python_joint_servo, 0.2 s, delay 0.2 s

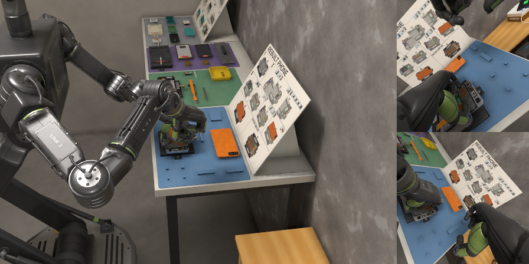R joints 55 51 -48 118 61 -78 25, 474 -171 143, 0 0 -100, 86 51 0, 25, tips 17 19 107, 17 74 108, 6 43 74, -10 41 66, -22 40 59. L joints 40 7 -60 106 8 -97 55, 448 -46 31, 1 0 -100, -99 13 -1, 25, tips 17 -19 106, 16 -74 108, 6 -44 74, -10 -40 66, -21 -39 59. Torso joints 391. Base. Camera 372 -1207 868, 10 82 -56, 99 -13 -1
right.servo_j([0.959, 0.882, -0.831, 2.058, 1.058, -1.358, 0.430])
right.gripper.move(0.025)
right.move_thumb(0.017, 0.019, 0.107)
right.move_index(0.017, 0.074, 0.108)
right.move_middle(0.006, 0.043, 0.074)
right.move_ring(-0.010, 0.041, 0.066)
right.move_little(-0.022, 0.040, 0.059)
left.servo_j([0.694, 0.116, -1.043, 1.845, 0.136, -1.690, 0.964])
left.gripper.move(0.025)
left.move_thumb(0.017, -0.019, 0.106)
left.move_index(0.016, -0.074, 0.108)
left.move_middle(0.006, -0.044, 0.074)
left.move_ring(-0.010, -0.040, 0.066)
left.move_little(-0.021, -0.039, 0.059)
torso.move(0.391)
base.move(0.000, 0.000, 0.000)

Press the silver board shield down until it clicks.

right.servo_j([0.958, 0.882, -0.831, 2.058, 1.058, -1.357, 0.429])
right.move_thumb(0.016, 0.019, 0.107)
right.move_little(-0.021, 0.040, 0.058)
left.servo_j([0.681, 0.121, -1.052, 1.842, 0.129, -1.676, 0.965])
left.move_thumb(0.016, -0.020, 0.106)
left.move_index(0.017, -0.075, 0.107)
left.move_middle(0.006, -0.044, 0.073)
